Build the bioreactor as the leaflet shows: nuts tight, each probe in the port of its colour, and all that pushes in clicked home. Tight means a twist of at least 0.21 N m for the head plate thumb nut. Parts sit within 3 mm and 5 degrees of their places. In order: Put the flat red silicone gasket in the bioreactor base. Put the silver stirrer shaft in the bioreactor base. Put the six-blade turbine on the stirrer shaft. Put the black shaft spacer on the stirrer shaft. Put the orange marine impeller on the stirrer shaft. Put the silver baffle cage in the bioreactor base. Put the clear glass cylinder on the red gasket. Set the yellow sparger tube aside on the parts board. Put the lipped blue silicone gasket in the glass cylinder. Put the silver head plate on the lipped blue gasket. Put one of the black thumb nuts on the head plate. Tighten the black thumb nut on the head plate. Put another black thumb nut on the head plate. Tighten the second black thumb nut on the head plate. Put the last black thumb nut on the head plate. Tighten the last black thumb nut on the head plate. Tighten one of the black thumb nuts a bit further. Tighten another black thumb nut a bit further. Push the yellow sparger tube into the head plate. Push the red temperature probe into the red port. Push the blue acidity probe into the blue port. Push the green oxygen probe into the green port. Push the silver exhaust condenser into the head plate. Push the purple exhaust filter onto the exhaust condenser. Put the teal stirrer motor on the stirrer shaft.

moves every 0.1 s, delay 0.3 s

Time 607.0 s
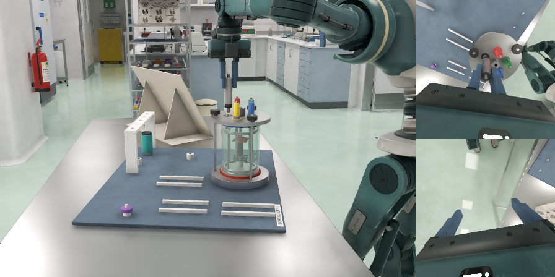C516 R619530656500600500415500448110e694479669 L519551551500600501599500517020e548496481

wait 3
L499500500
L499502499499500500500
L499504499
L500505500
L500505500
L500504500
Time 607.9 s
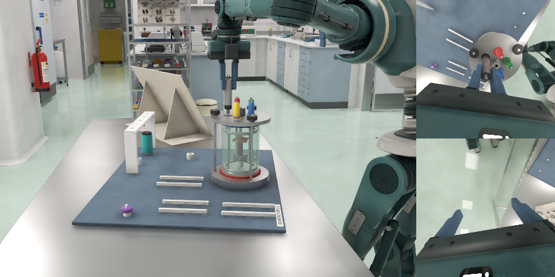C516 R619530656500600500415500448110e694479669 L518552550500600500599500517020e548496482

L500504500
L500505500
L500505500
L500505500
L500505500
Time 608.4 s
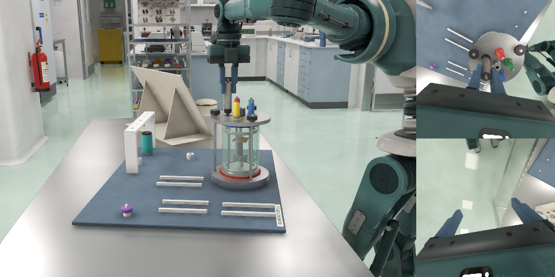C516 R619530656500600500415500448110e694479669 L518555551500600500599500517020e548496482

L500505500
L500506500
L500500500
hold
hold
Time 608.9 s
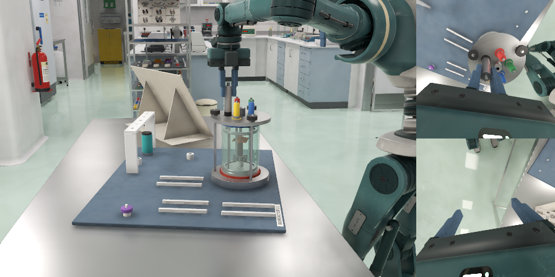C516 R620530656500600500415500448110e694479669 L518556550499600500599500517020e548496482

hold
hold
hold
L500500500500500500523
hold
hold
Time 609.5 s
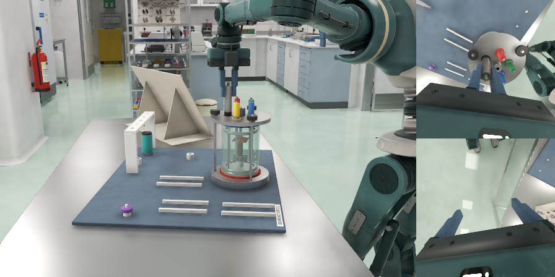C516 R619530656500600500415500448110e694479669 L518556550500600500599500517020e548496482

hold
hold
hold
L500497500
L500489500
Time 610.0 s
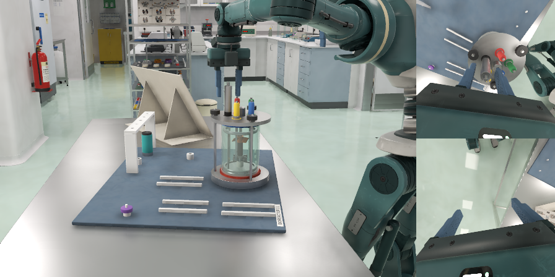C516 R619530656500600500415500448110e694479669 L518556550500600500599500517043e548496482

L500479500
L500470500500499500500
L500466500501497500500
L499468499503495500500
L496475496504493501500
L491487492504491501500
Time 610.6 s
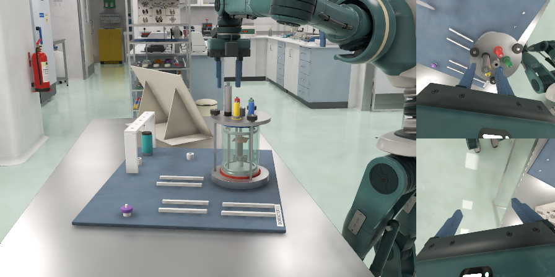C516 R619530656500600500415500448110e694479669 L518546550499600500598501518043e548496481

L485501487504489501500
L477514480505488502500e516500488
L471523474506486503500
L469530471506486503500
L468534470506486503500
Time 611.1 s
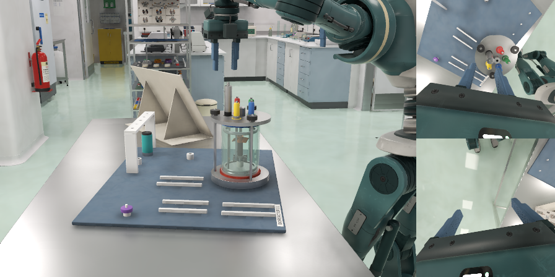C516 R619530656500600500415500448110e694479669 L514538546497600508594500533043e553495477

L467535471506486504500
L467534471505486505500e505508495
L467534470505486505500
L467535470505486505500
L467535470505486505500
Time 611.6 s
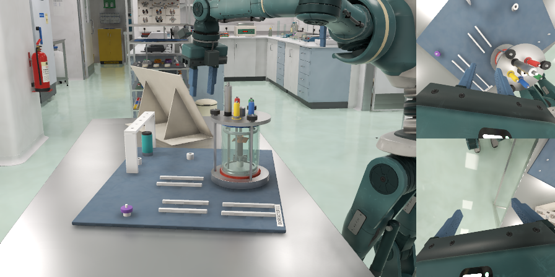C516 R619530656500600500415500448110e694479669 L496555531488598517582500557043e560496473

L467534470505486505500
L467534470504487505500e492514503
L467535470503487506500e489516505
L466535470503486506500e487517507
L466534470503486506500
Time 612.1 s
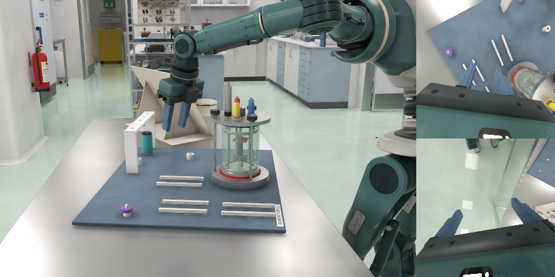C516 R619530656500600500415500448110e694479669 L478573514475594522565500576043e557502474

L466534471504486506500
L468536472503487506500
L473537476502489506500
L479534482501492505500
L488527491500495503500e488520513
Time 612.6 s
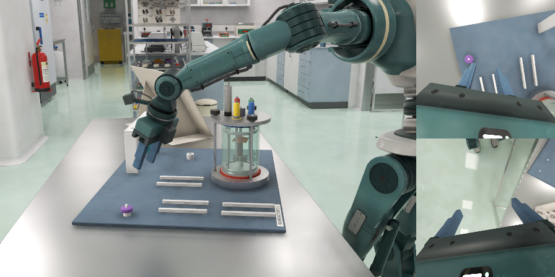C516 R619530656500600500415500448110e694479669 L461592498461590520543499590043e548512480

L495517498e493512508
L499508500e497504504
Le499501501
hold
hold
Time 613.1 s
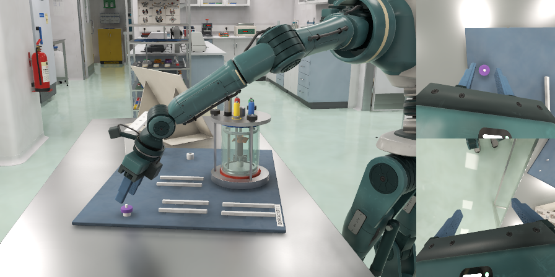C516 R619530656500600500415500448110e694479669 L454607491455588516533500594043e542520485

hold
hold
hold
L499504500e504515498
L498509501e511533497
L499514501501500499500e512543501
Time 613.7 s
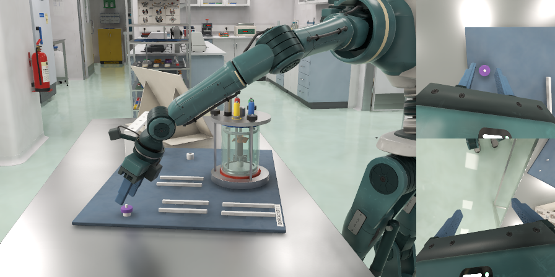C516 R619530656500600500415500448110e694479669 L454607491454588516534500594043e542520485

L501517501e509538505
L501517501e506529508
L500510501e502516506
Le501506502
L500500500
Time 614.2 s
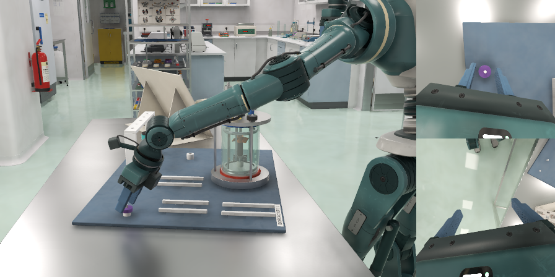C516 R619530656500600500415500448110e694479669 L454615492455588517534499594043e547537487

hold
L500500500500500500460
L500500500500500500460
L499500500500500500460
L499500500500500500467
L500500500
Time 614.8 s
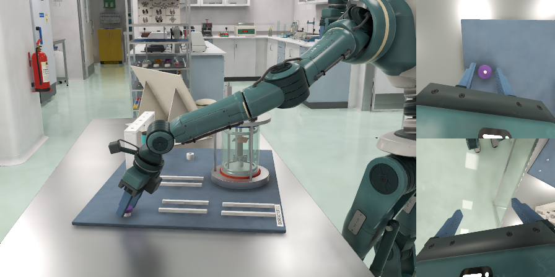C516 R619530656500600500415500448110e694479669 L454616492455588517534499594038e547539487

hold
L500498500
L500491500e503498496
L501482502500501500500e506496492
L504470508500503500500e510489486
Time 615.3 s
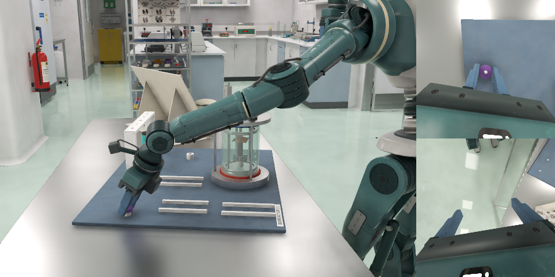C516 R619530656500600500415500448110e694479669 L454616492455588517534499594028e547539487

L508461515500505500500
L512457523500507500500
L515457529500507500500
L517457532500507500500
L519459532501507500500
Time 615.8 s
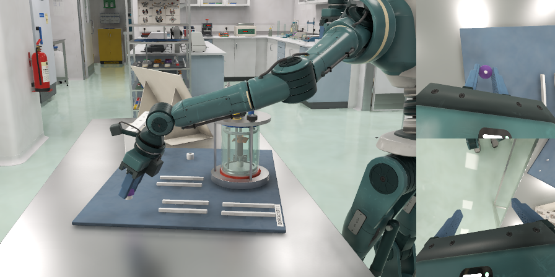C516 R619530656500600500415500448110e694479669 L456601496456588519539499592028e553532479

L521460532501507499500
L523461532500507499500e509494493
L527463532500508500500e509498494
L530465532501508500500e511497493
L533467530501507499500e510497494
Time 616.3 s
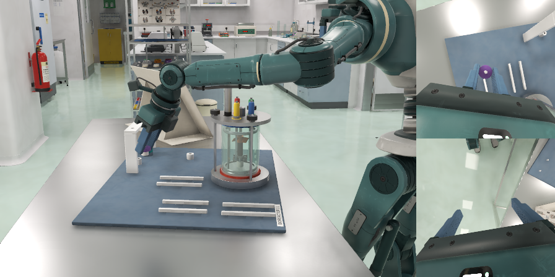C516 R619530656500600500415500448110e694479669 L466578513458588525551500586028e559525473

L536469529501507499500e509497495
L538471529501507499500e508499496
L540472528500507499500e509499495
L540472528500508499500e505498497
L540472528501508499500e502499499
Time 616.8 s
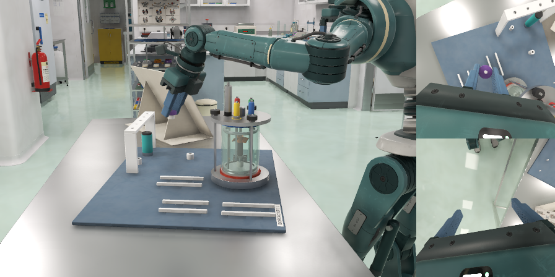C516 R619530656500600500415500448110e694479669 L485558530462587530563500578028e565523470

L540472528501507499500e499500500
L540473528501507499500e495499502
L537478526501507499500e493499503
L532484523501506500500e492499505
L522496516500504500500
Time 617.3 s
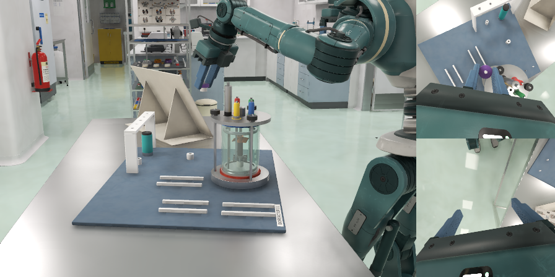C516 R619530656500600500415500448110e694479669 L505544543466588534571500570028e566522469

L512507508500502499500
L505508503501501499500
hold
hold
hold
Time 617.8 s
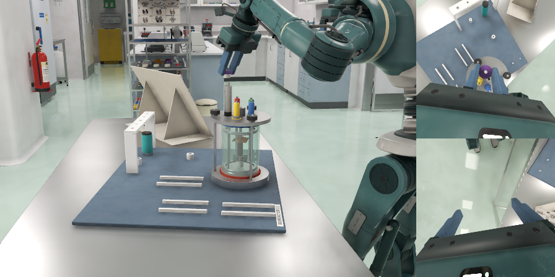C516 R619530656500600500415500448110e694479669 L517541552469588537576500565027e565522470

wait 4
L500501500499500500500
L501502499
L501504499499500500500
L500505499
L500505500
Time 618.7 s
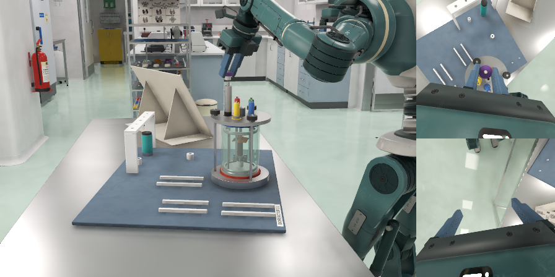C516 R619530656500600500415500448110e694479669 L518542552469588537577500564027e565522470

L500505500
L500505500
L500505500
L500505500
L500505500
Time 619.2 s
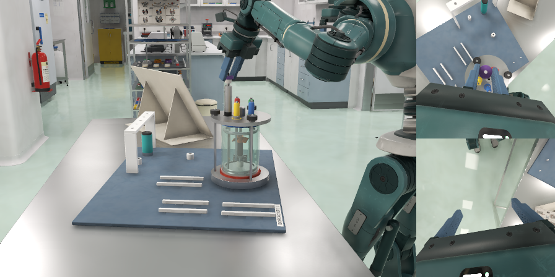C516 R619530656500600500415500448110e694479669 L518544552469588536577500564027e566522469

L500505500
L499507500
L499500500
hold
hold
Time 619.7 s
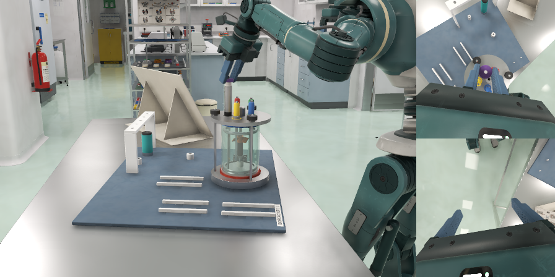C516 R620530656500600500415500448110e694479669 L518545552469588537577500564027e567522469

hold
hold
hold
L500502499499500500500
L500504499
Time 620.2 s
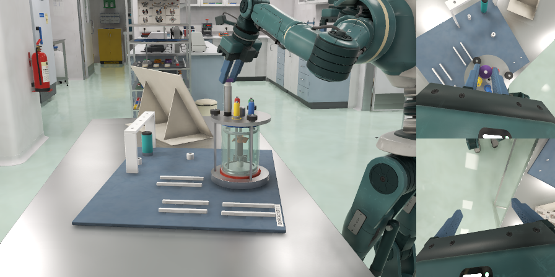C516 R619530656500600500415500448110e694479669 L517545552469588536577500564027e566522469

hold
hold
hold
L499501500500500500500
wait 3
L500500500
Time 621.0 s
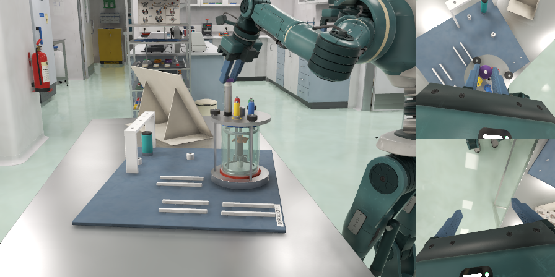C516 R619530656500600500415500448110e694479669 L518545552469588537577500564027e567522469

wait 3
L500501500500500500524
L500502500
L500504500499500500500
hold
hold
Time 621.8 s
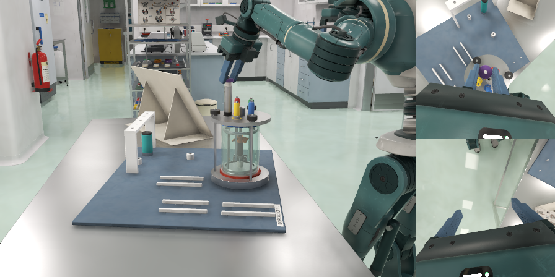C516 R619530656500600500415500448110e694479669 L518546552469588537577500564038e567522469

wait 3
L500498500
L500491500
L500484500
L500482500
L500484500
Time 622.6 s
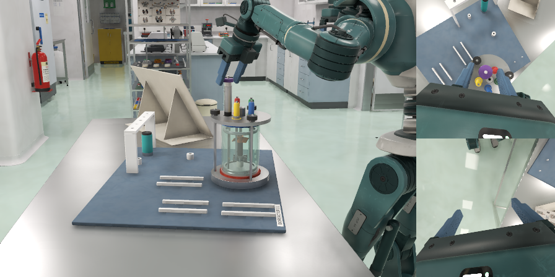C516 R619530656500600500415500448110e694479669 L518546552469588536577501564051e566521469

L500491500
hold
hold
hold
R500497500 L500497500
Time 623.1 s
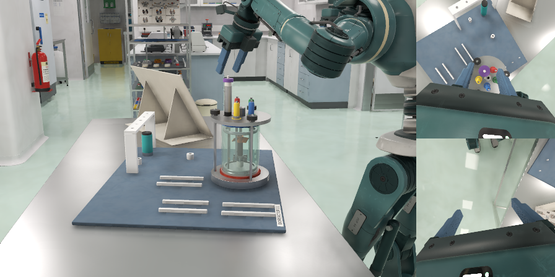C516 R619530656500600500415500448110e694479669 L518539552469588536577501564051e564520470

R500490500e500491500 L500490500e499494501
R500483500e500482500 L500483500e500485501
R500481500e500479500 L500481500e501479500
R500485500e500484500 L501485500e501483499
R500492500e500491500 L500492500e500491500
hold
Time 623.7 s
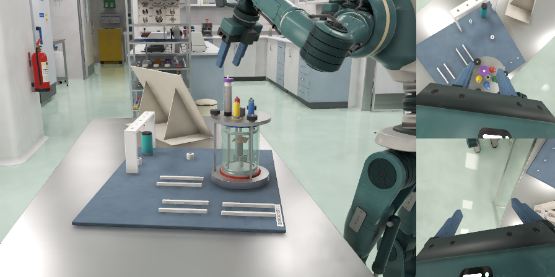C516 R619523656500600500415500448110e694473669 L518532551469588536577501564051e563515470

hold
hold
hold
L496504505501498500500
L490510511501495500500
L483518519501491501500
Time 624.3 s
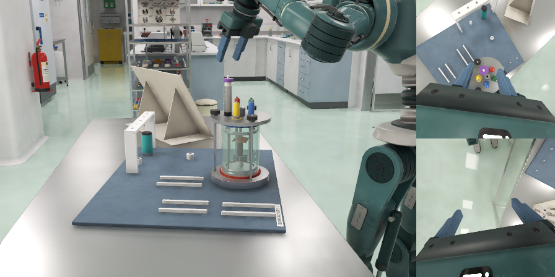C516 R619522656500600500415500448110e694471669 L518531551469588536577501564051e564512470

L477523526502487502500
L474527530502485503500e470492519
L472529532503485504500
L470530532503484504500
L471530532502484504500
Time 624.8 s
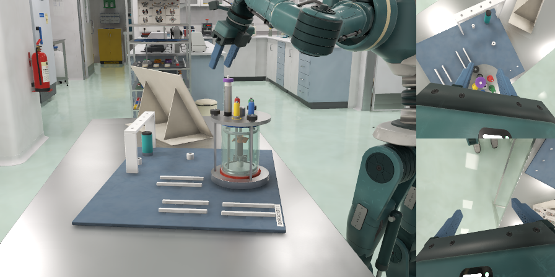C516 R619521656500600500415500448110e694471669 L510539561463587533566500575051e553508476

L471530533502484504500
L471530532502484504500
L471530532502484504500
L471529532502484504500
L471529532501484504500
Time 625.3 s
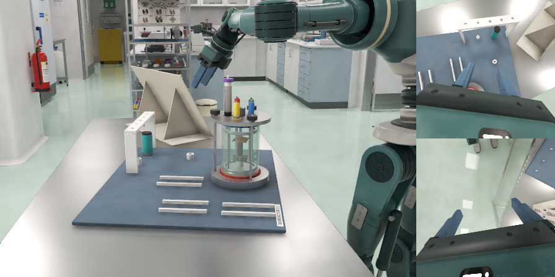C516 R619522656500600500415500448110e694471669 L493557580449583522539499592051e534503494

L471530531501484505500
L471530531501484505500
L472530531500484504500
L472529531500484504500e494512563
L472529530500484504500e500513563
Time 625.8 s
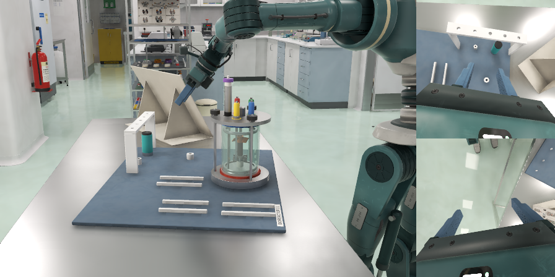C516 R619521656500600500415500448110e694471669 L479572595440580509514499599051e522505523

L472529525500487504500
L474528518500490503500
L479522509500494502500
L486515502
L492507499
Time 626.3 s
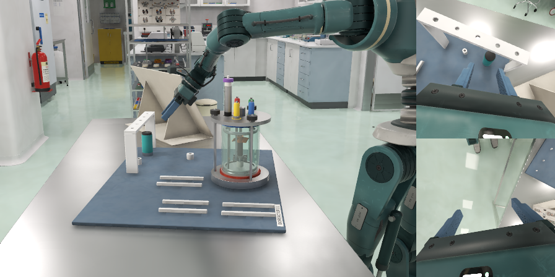C516 R619522656500600500415500448110e694471669 L464588609436576492487500599051e523514554

L497502500
hold
hold
hold
hold
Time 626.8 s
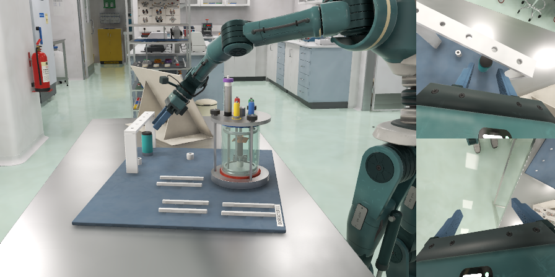C516 R619521656500600500415500448110e694471669 L458594611435575489484500599051e524517558

hold
L495506499501499500500
L490513498
L487518497
L485517497
L486516497
L489513498
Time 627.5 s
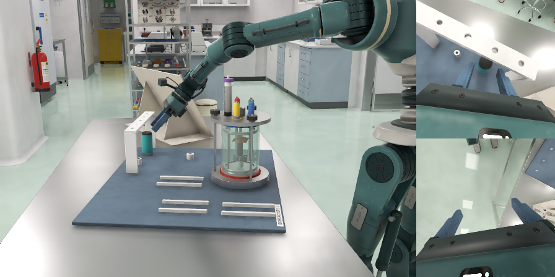C516 R619521656500600500415500448110e694471669 L455599610435575489483499598051e526521561

L493507499
hold
L500500500
hold
L500500500500500501460
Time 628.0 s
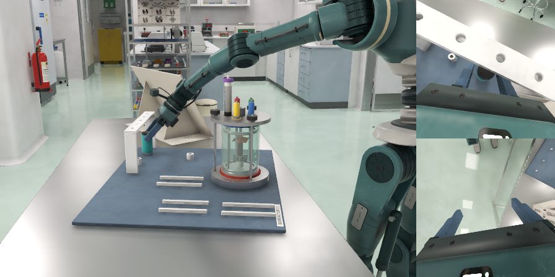C516 R619521656500600500415500448110e694471669 L450604609435575489483499598051e529526566

L500500500500500501460
L500500500500500500460
L500500500500500500460
L500500500500500500490
L500500500500500500490
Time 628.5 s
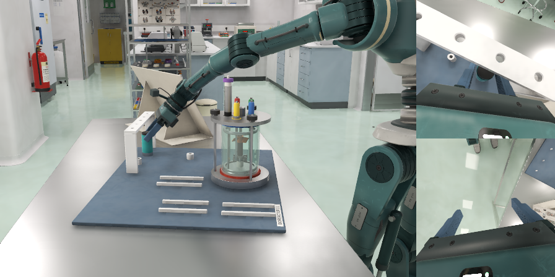C516 R619521656500600500415500448110e694471669 L450604609434575489483499598037e529526566

L501499500500500500490
L507497501
L515493503
L528491506
L537490507500501500500
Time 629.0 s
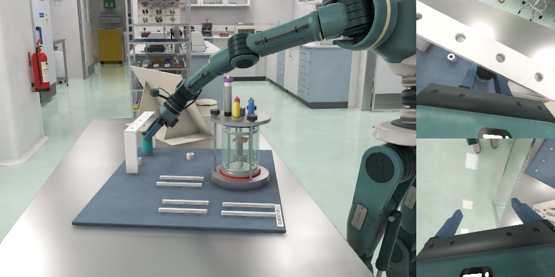C516 R619522656500600500415500448110e694471669 L450604609434575489483499598036e529525565

L534488504500506500500
L525486499500512500500
L518485495500516500500
L515484494500518500500
L514483495500519500500
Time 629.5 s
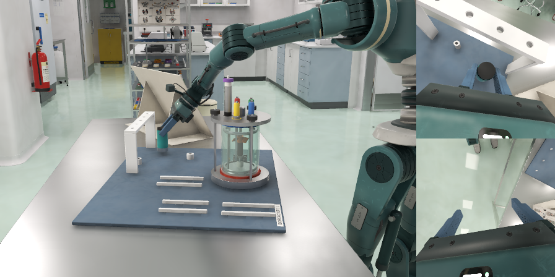C516 R619522656500600500415500448110e694471669 L466599611434575494489499599036e523517553

L514483495500519500500
L514484495500518500500e499487468
L514483495500518500500e500486471
L515483494500519500500
L516484494500519500500
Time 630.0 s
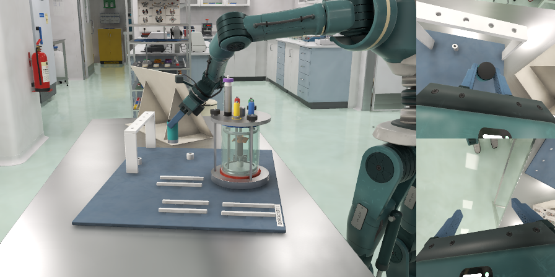C516 R619521656500600500415500448110e694471669 L475589608436575518526498597036e521510535

L516484494500519500500
L516483495500518501500
L516483494500518501500
L516484494500519500500
L516484493499519500500
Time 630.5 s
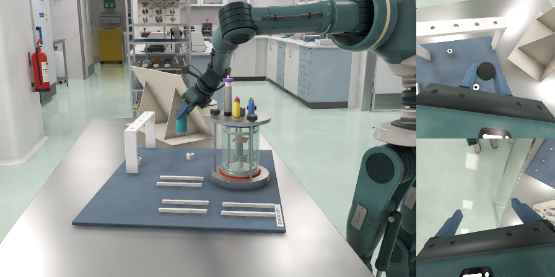C516 R619521656500600500415500448110e694471669 L483580605445574540557498582036e523506518

L516484493500518500500
L516484494500518500500
L517483494500519500500
L517483494500519500500
L517484493500519500500
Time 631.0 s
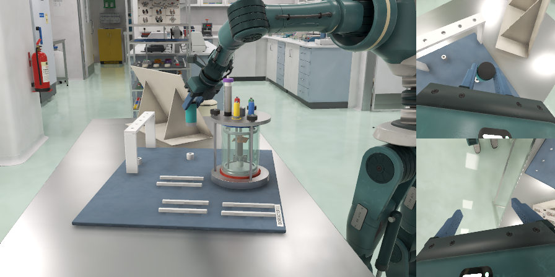C516 R619522656500600500415500448110e694471669 L491573602460573554579499561036e529505503

L517484493500519501500
L517484492500519501500
L517484492500519500500
L517483492500519500500
L517483492500519500500
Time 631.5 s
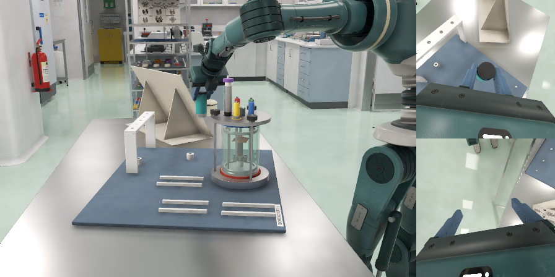C516 R619522656500600500415500448110e694471669 L501563598481573566596500527036e535505493

L518484492500519500500
L518484492500519500500
L517484491500519500500
L517484491500519500500
L518484491500519500500e502505499
